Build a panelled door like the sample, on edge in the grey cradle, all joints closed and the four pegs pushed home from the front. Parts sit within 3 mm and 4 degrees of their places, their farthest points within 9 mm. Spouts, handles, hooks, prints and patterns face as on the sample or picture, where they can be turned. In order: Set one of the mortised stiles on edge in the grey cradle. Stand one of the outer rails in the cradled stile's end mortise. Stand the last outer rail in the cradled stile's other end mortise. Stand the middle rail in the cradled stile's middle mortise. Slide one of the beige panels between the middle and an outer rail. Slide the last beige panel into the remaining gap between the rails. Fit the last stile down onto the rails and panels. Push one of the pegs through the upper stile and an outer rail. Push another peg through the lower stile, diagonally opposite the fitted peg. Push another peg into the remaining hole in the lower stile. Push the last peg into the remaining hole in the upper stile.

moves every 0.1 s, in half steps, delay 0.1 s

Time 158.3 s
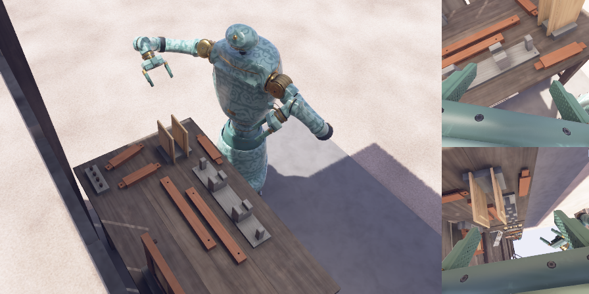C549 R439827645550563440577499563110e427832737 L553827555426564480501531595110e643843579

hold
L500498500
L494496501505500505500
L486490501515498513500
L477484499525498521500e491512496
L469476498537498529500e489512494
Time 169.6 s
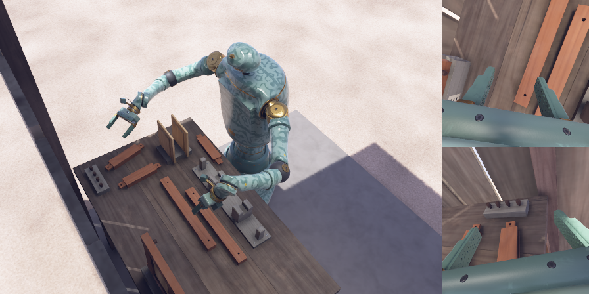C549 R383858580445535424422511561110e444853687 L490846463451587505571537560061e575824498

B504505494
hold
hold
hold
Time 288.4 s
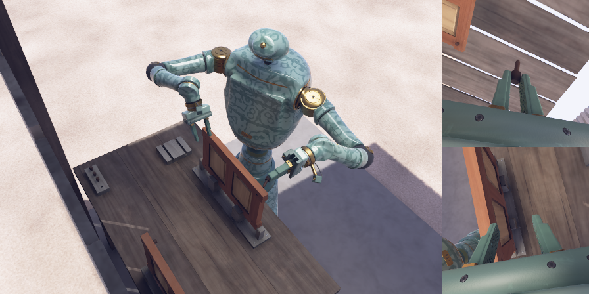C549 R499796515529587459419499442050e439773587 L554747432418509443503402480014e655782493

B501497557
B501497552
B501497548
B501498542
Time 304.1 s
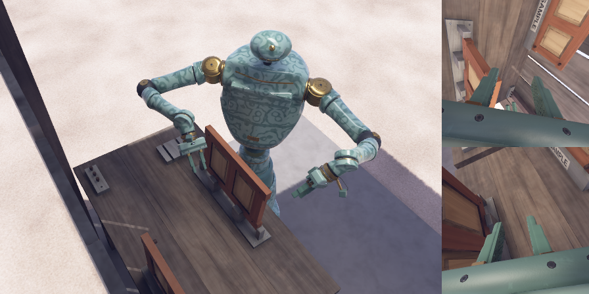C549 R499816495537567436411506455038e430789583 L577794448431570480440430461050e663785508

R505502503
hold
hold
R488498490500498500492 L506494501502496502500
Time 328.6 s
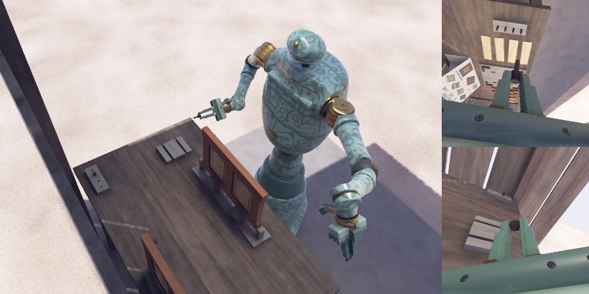C549 R488847604410505458464439570014e560827694 L613785385522588458589499545014e640770459

hold
hold
hold
hold
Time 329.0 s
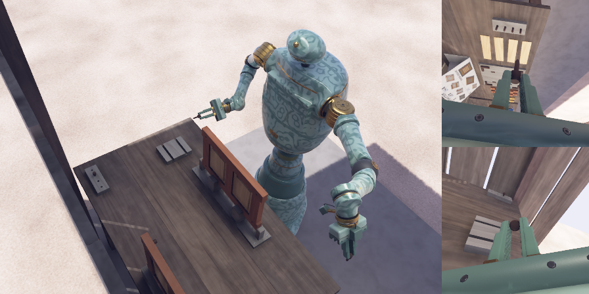C549 R487847604410505458464439570014e560827694 L613785385522588458589499546014e640770459

R509504486503496505500 L504514509497504495500
R517512466506490511500 L506530519495506487500
R532520440510484518500 L513548530491512479500
R544526419513478524500 L514558538490518473500
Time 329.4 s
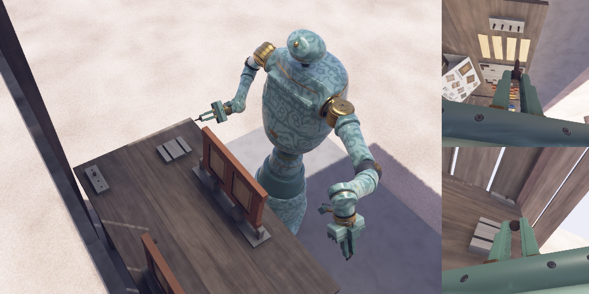C549 R490848599411502454464435567014e560828692 L614789388526585455590495543014e644773459

R550530410516474525500e479534458 L515556542487522470500
R552530407516470525500 L513548540487524470500
R552530407516470525500 L510538537488526472500
R551532405516470525500 L509534535488526472500
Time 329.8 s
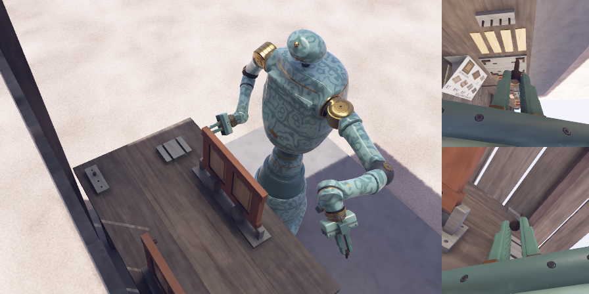C549 R502855578423491437467421551014e556837681 L617801397535572440594477527014e661777463

R550534408516470527500 L511528530488526472500
R545536413514470526500 L510524527488528474500
R537542416514468526500 L508520527486528474500
R530544422512470526500 L506518527486528474500
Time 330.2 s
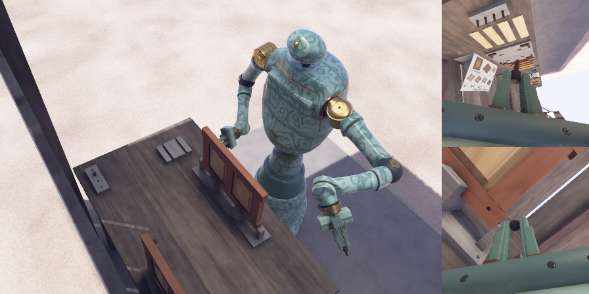C549 R511862559441484421474411537014e549843669 L619807403534559427592461511014e669776466

R520538441509476521500 L503516526486528474500
R512528459507484513500 L503514526488528474500
R506514480506492507500 L503512526488528474500
L503510524486528474500
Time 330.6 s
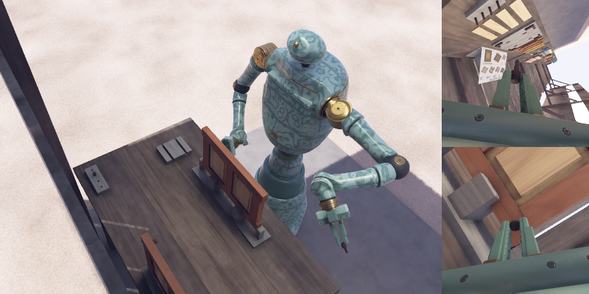C549 R514868550452482414480407530014e544844662 L619810408529548417585447499014e674775469

L501508524486530474500
L499508525486530474500
L499508523489530476500
L499508523489528476500
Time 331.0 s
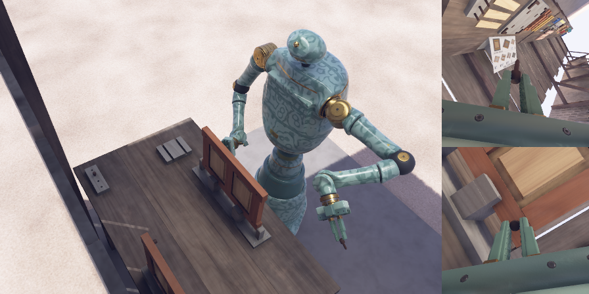C549 R514868549453483413481406529014e543844662 L619812413517535408572432488014e679772472

L497506523486528474500
L495506524486530474500
L495506524486530474500
L495506526486530474500
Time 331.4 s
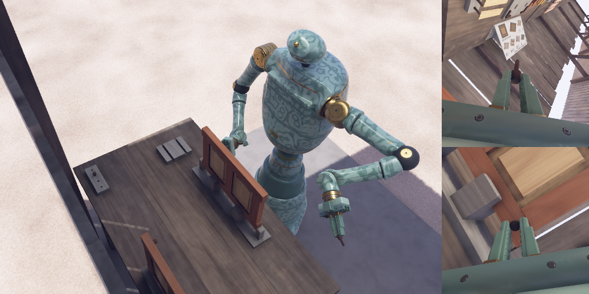C549 R514868549453483414481406529014e543844662 L618814418502524403556419481014e682768474

R500500500 L495504526489530476500
L493504524489530476500
L491506524486530474500
L491506524487528476500
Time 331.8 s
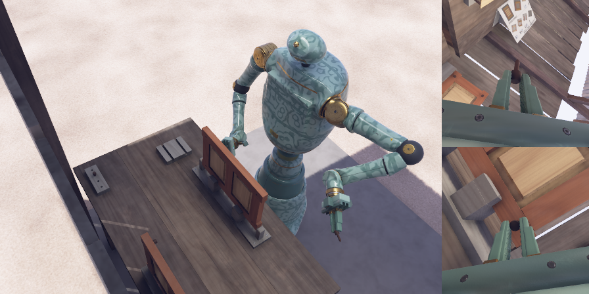C549 R514868549453483414481406529014e543844662 L617815424484516403536409479014e685764477

L493504516493518485500
hold
hold
hold
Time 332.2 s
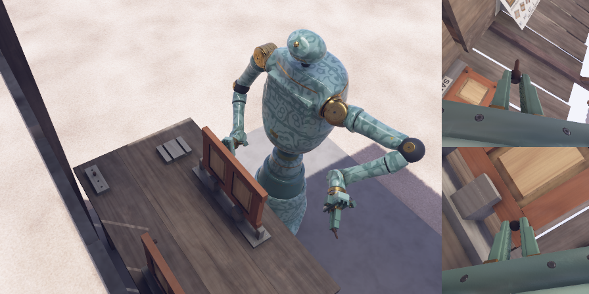C549 R514868549453483414481406529014e543844662 L616816426475513404525405480014e685761478

hold
hold
R500500502
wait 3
L496502511494512489500
L492504522490524480500
L490506529486530474500
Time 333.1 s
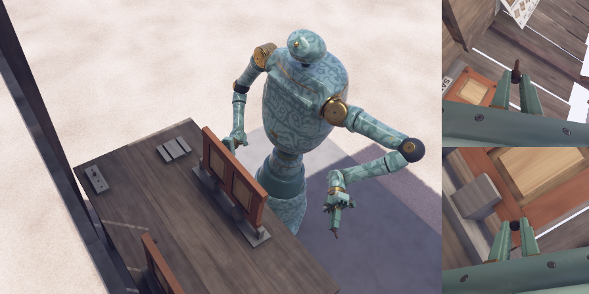C549 R514868550453483414481406529014e543844662 L616816427473513405523405481014e685761478

R500498502 L487506527486530474500
L485508528486530474500e501486506
L485510528486528474500
L486510530486528474500
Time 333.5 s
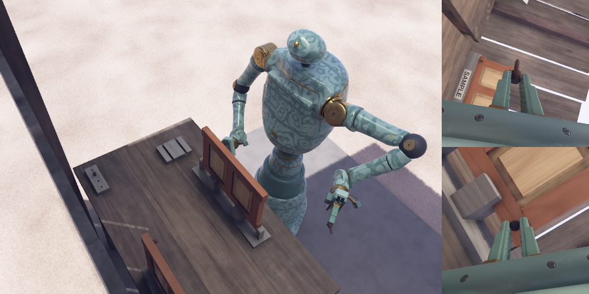C549 R514868550453483414481406529014e543844662 L613817433455510411502401488014e686757479

L486512530488530474500
L484510530489530476500
L482512530487530476500
L482514530486528474500
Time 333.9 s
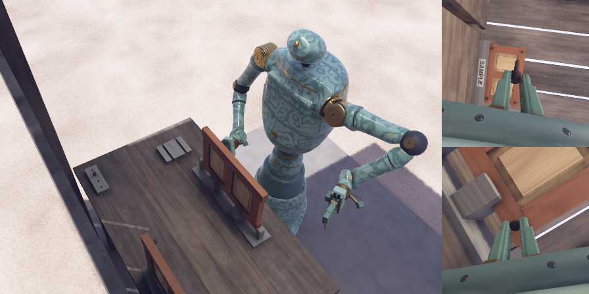C549 R514868550453483414481406529014e543844662 L611820439439511421482402499014e685753480

L482514528486528474500
L480516531486530474500
L478518533486530474500
L477520534486528474500
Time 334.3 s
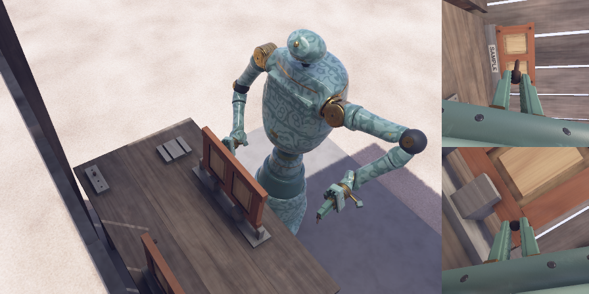C549 R514868550453483414481406529014e543844662 L607823445427516434466407515014e683750479

L475522534484528475500
L473526534484528475500
L471528535484528475500
L467532536486528474500
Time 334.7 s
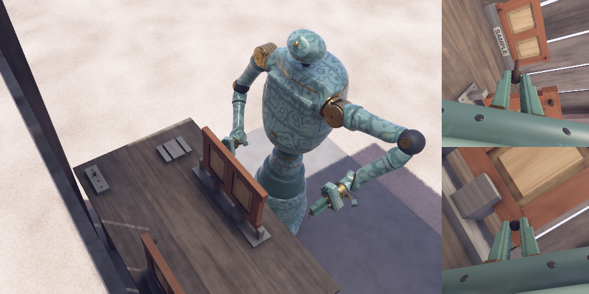C549 R514868550453483414481406529014e543844662 L601828453417525449454418535014e680750477

L463538537484528475500
L459544539484528475500
L453552541484528475500
L443564541485526477500
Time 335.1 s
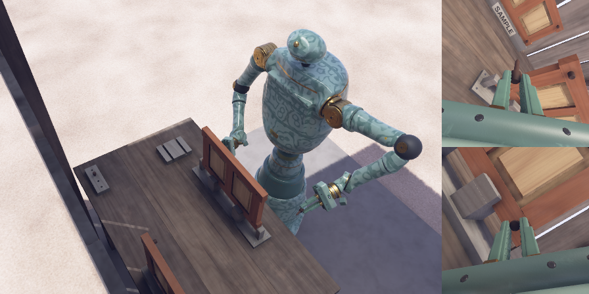C549 R514868550453483414481406529014e543844662 L594835460414533462450430552014e678754474

L433574543483522479500
L429580540485516485500
L426584534487512488500
L425584530489506494500
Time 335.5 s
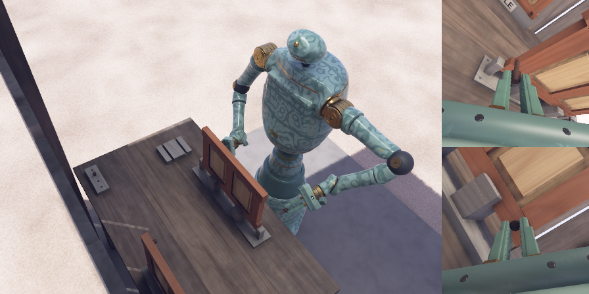C549 R514868550453483414481406529014e543844662 L581850469414541471451444567014e676774470

L428580526492502500500
L443564518495498503500
L460544513497498503500
L481522506
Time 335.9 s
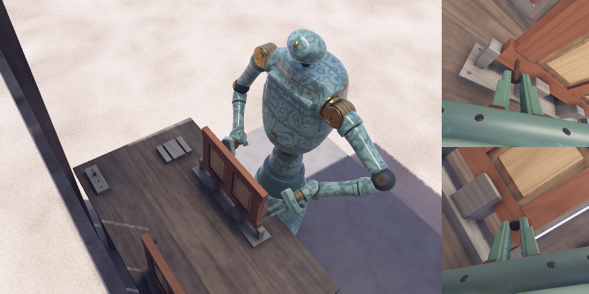C549 R514868550453483414480406529014e543844662 L566867475413539470452449572014e671805475

hold
hold
hold
R492500493 L498502502502502498500
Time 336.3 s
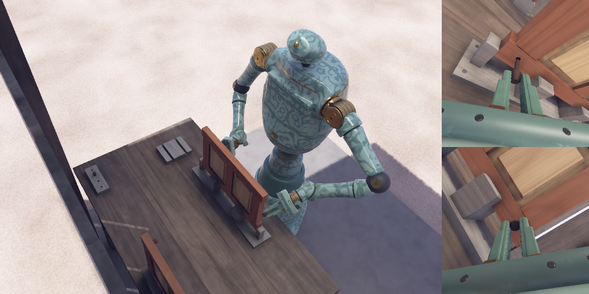C549 R514868550453483414481406529014e543844662 L564869475413539470452449572014e670807475

R483498487498500498500 L499504504505502495500
R479498486 L496502501
R479500486 L493500495
R477500487 L488500490
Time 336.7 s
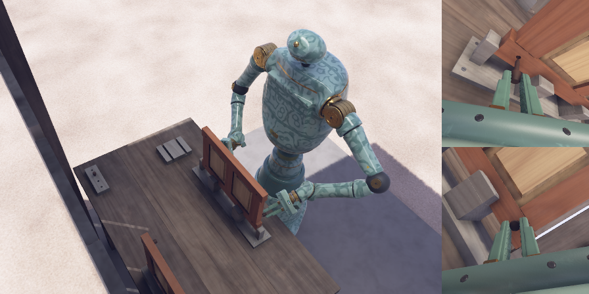C549 R511868547453482414480407530014e542844660 L563869475414542472452449571014e670806474

R474498483 L481500488
R467498480 L474500483
R466498477 L473500481
R464500477502502500500 L471498478
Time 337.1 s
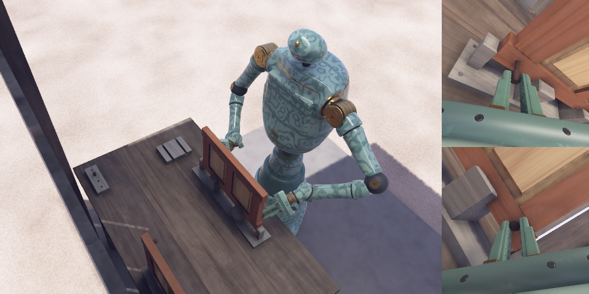C549 R508868545454482413480407530014e539844656 L560869474414542472452449571015e667808474

R464500477 L468500476498500500500
R472500482 L466500475
L466500475
L471500480
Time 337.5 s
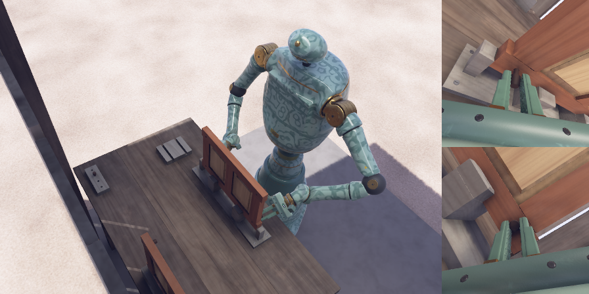C549 R506868544454482413480407530014e538844655 L557869471414543473452449572015e665809474

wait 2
L485500489
L487500488
R489500494 L492500493
R496500499500502498514 L500498498500500500510
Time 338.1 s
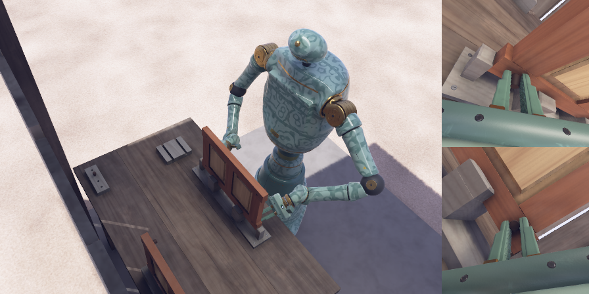C549 R506868544454482413480407530014e538844655 L556869470414543473452449572014e664809473

R498500500 L500498498500500500509
R498498498500502500500 L500500502
hold
R498498500 L503502503
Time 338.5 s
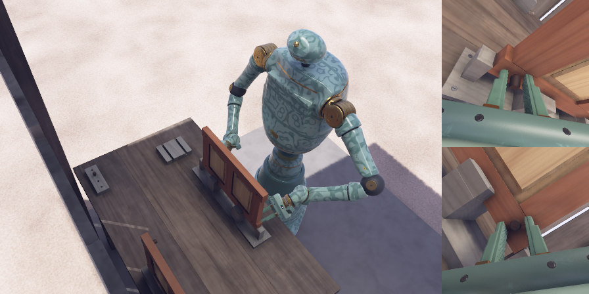C549 R506868544453482413480407530028e538844655 L555869470414542473453449572023e664809473

R502498508 L517506515
R509496521 L530508526500500500476
R520496535 L525506523
R522494544 L515504515
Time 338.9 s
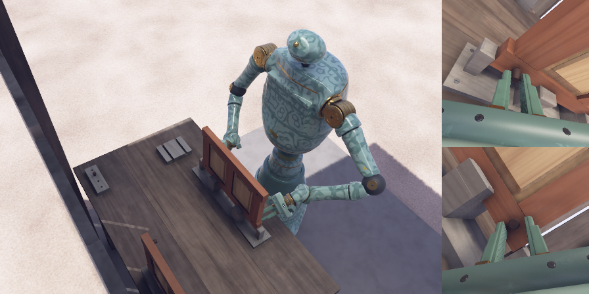C549 R506868545453483414480407530028e539844657 L558870472414542473452449572015e666809474

R508488549497504497500
R489480553494510491500
R460470560490516482500
R437466567487522476500 L508502507
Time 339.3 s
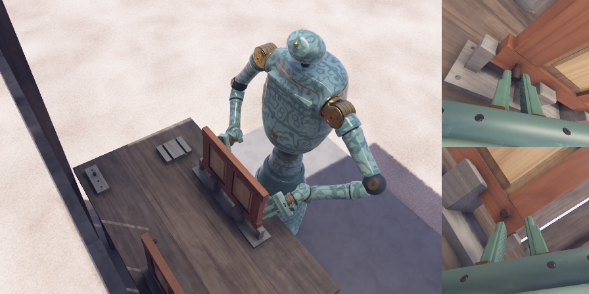C549 R507866555449483415478408532028e541842666 L559870473413542472452449572014e667809474

R423466570486526472500 L502502502
R421470570486526472500 L495502495
R420474566486526472500 L485502489
R416480565484526471500 L480502484
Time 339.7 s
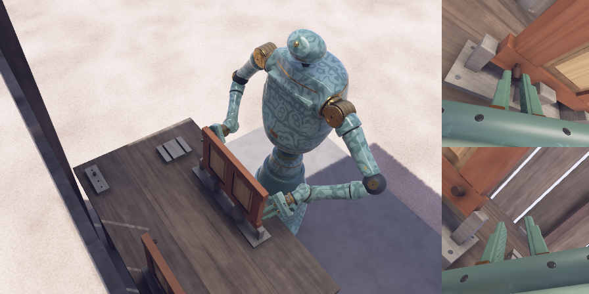C549 R493860569434487426467417544028e542838675 L559870473413542473453449572014e667809474

R415488563484526471500 L483500485
R415492561485528470500 L485498487498498500500
R419498560487528470500
R420500558487526470500e495494507
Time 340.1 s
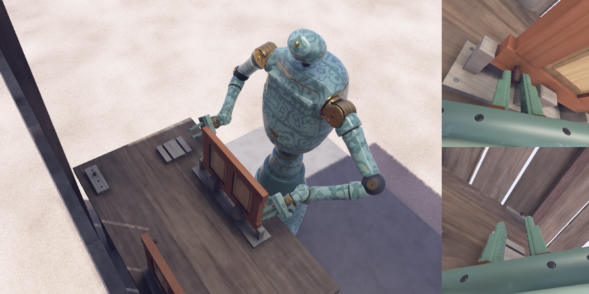C549 R475857583420495441461430559028e544835679 L557871472414543474453449572015e666809474

R422504558486526472500e489494504
R422506556486528472500e486494501
R424508555487528470500
R428508554487528470500
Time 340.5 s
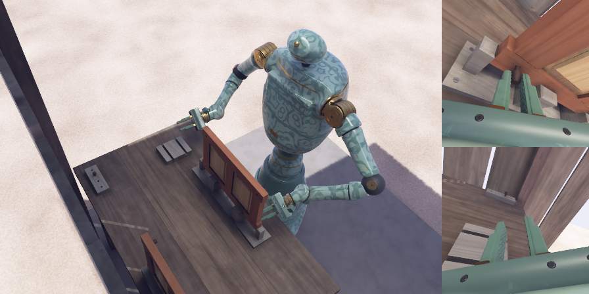C549 R459857595410508457460445573028e542834680 L557871472414543473452449572014e665809474

R432510553488528472500
R434512553488528472500
R435510551490530471500
R439510550490530471500e465490489
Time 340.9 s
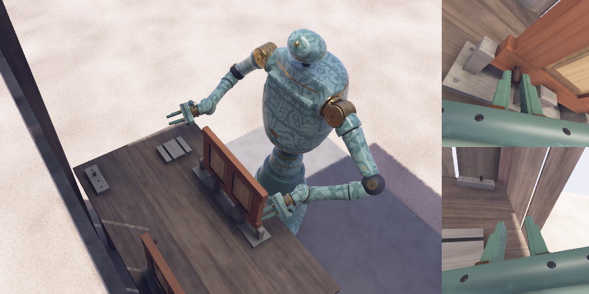C549 R445859607407523473465460585028e537833679 L557871472414543474452449572014e665809474

R445508549490530471500e465488489
R448506546490528473500
R460504535491522479500
R474504524495516487500
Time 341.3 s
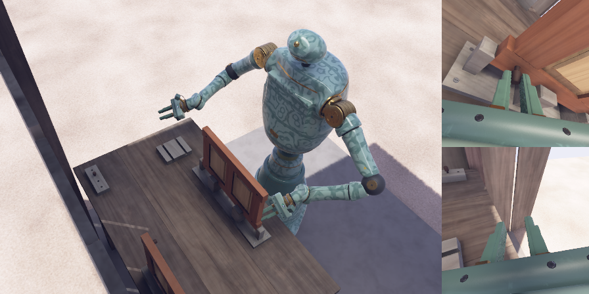C549 R433861617409540490477472593028e530831676 L557871472414543473452449572014e665809474

R486502511498510492500
hold
R498500498500500500500
hold
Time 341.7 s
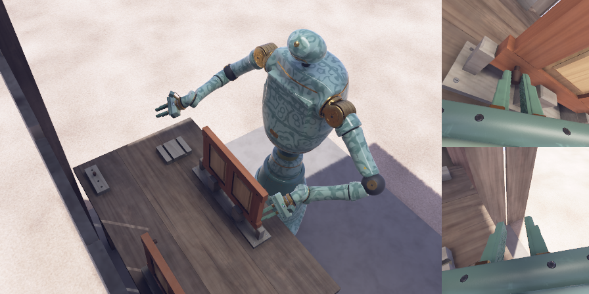C549 R430861620411546496483476595028e528831674 L557871472414543473452449572014e665809474

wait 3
R498502498
R497502497
R497502497
hold
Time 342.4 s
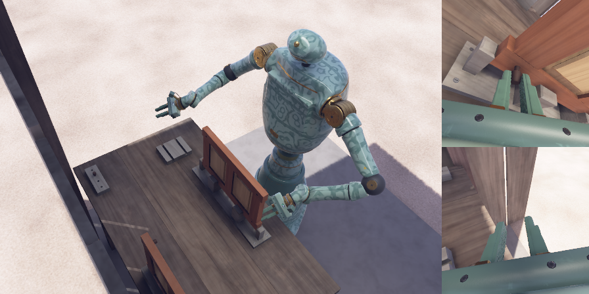C549 R430861620411545496483476595028e528831674 L557871472414543473452449572014e665809474

hold
L485498487
L480498484
hold
L485498487
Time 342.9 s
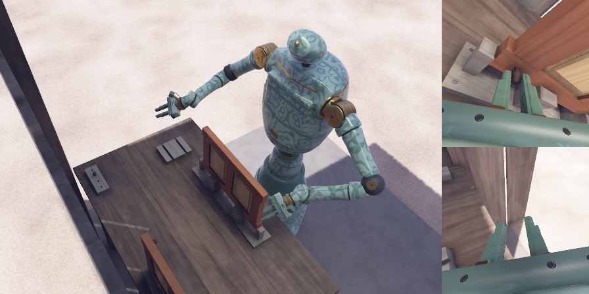C549 R430861620411545496483476595028e528831674 L556871472414543473452449572015e665810474

hold
hold
L478498482
L473498477
L473498479
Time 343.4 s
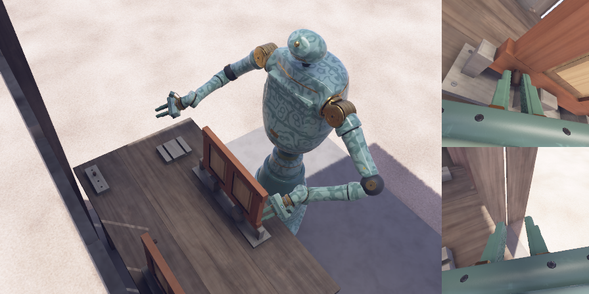C549 R430861620411545495483476595028e528831674 L555871471414543474452449572015e664810474

L480498484
hold
hold
L492498491498498500510
L500500498500500500509
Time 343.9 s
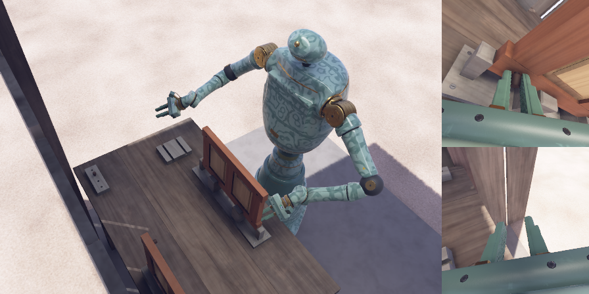C549 R430861620411545495483476595028e528831674 L555871471414543474453449572014e664810473

L498498502
hold
hold
L502498502
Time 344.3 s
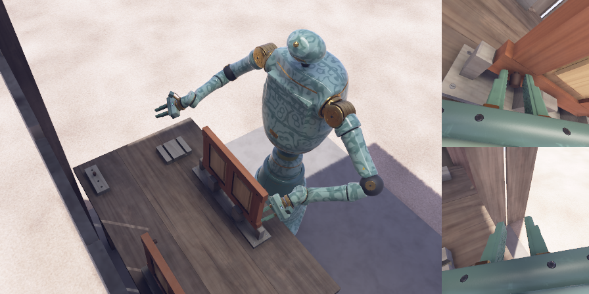C549 R429862620411546496483475595028e528831674 L555871471414543474453449572023e664810473

L524500515
L543500530
L534498525
hold
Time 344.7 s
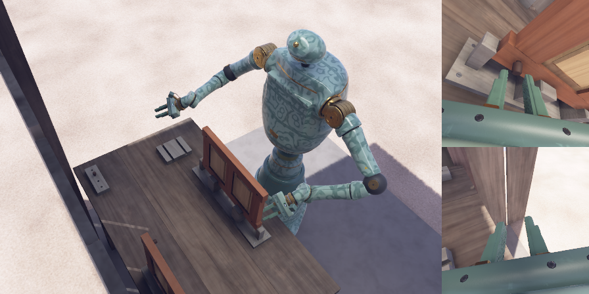C549 R429862620411546496483475595028e528831674 L561871475414544474452449571023e667808474

hold
L500502500500500500476
hold
hold
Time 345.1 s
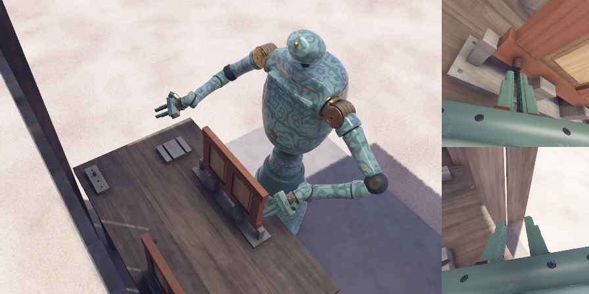C549 R429862620411546496483475595028e528831674 L561871475414543474452449572000e668808474

hold
L498500498
L492498493
L487498486
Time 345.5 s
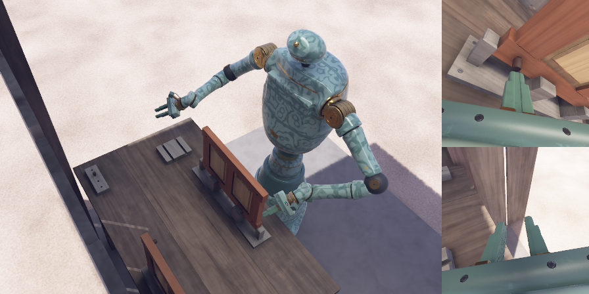C549 R429862620411546496483475595028e528831674 L561871475414543474452449572000e668808474

L483498487
L483498489
L481498488
L478498484
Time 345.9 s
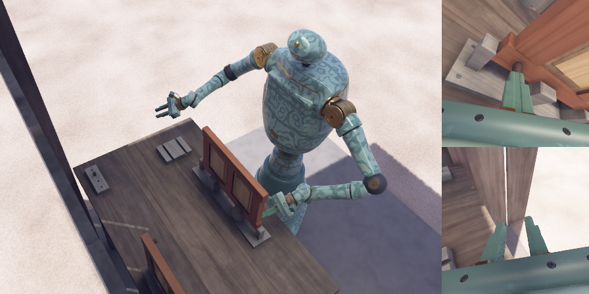C549 R430861620411545495483476595028e528831674 L559870473414544474452449571000e667808474

L478500484
hold
hold
L481502486
L476502485
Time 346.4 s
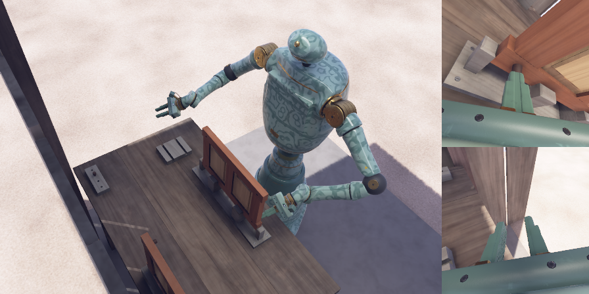C549 R430861620411545495483476595028e528831674 L558870473414544474453449572000e666809474

hold
hold
hold
L493502495
L508502507
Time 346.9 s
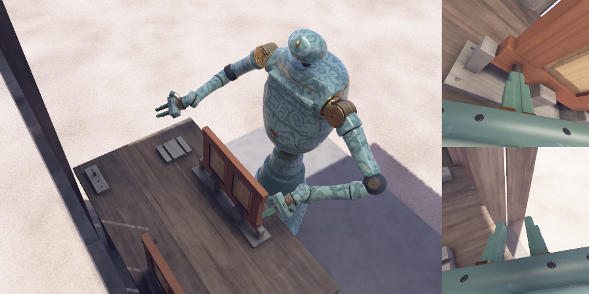C549 R430861620411545495483476595028e528831674 L558870473414544474453449572000e666808474

L523498513
L538484514500498498500
L547460502499494496500
L550444483500488492500
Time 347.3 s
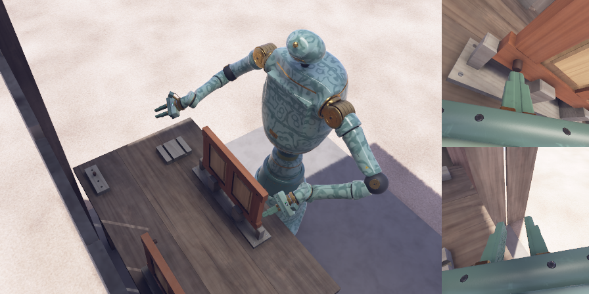C549 R429862620411546496483475595028e528831674 L562869474414544474452449571000e669806474

L537430455503480487500
L525418433508474482540
L514412423512474479540
L506414423516476480540
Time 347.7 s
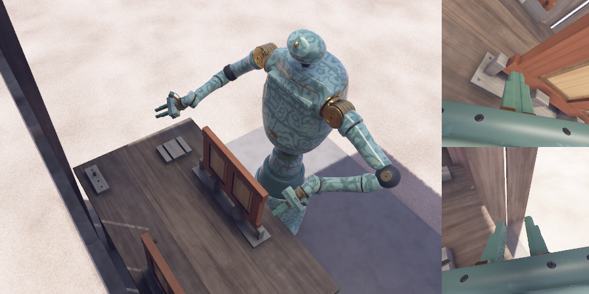C549 R429862620411546496483475595028e528831674 L570855466423552464439452563000e673789470

L496414425521478481520
L485414432525480482500
L471414443530482485500
L458416456534484487500
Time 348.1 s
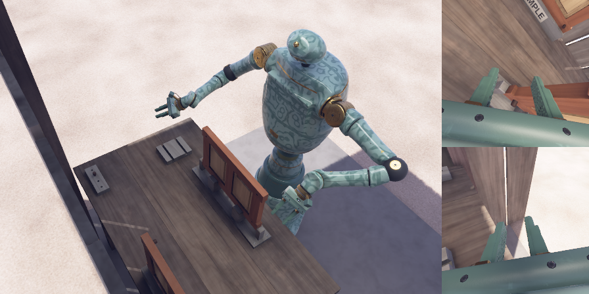C549 R429862620411546496483475595028e528831674 L569835449438569461422455544050e672779468

L443418473538486488500e422556472
L431420492539490490500
L422422510537492490500
L420426525537494490500
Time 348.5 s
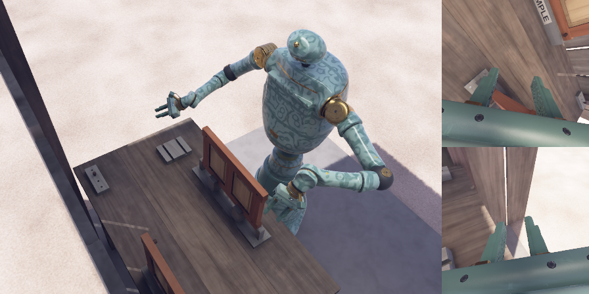C549 R429862620411546496483475595028e528831674 L558820443447580473416453527050e659788463

L418428538533494491500
L416430547529494490500
L417436552527494490500
L418438558525494493500
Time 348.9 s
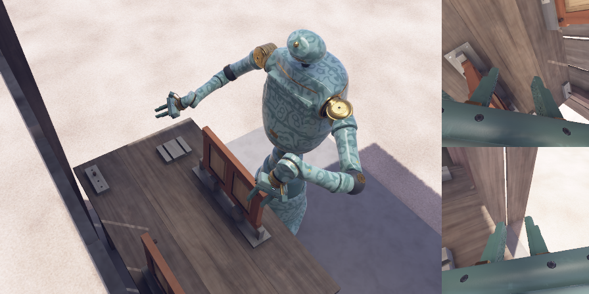C549 R429862620411546496483475595028e528831674 L539804451455589493411456511050e626785460

L422442564525494493500
L426444565523494493500
L442456553517496494500
L459468539511498496500
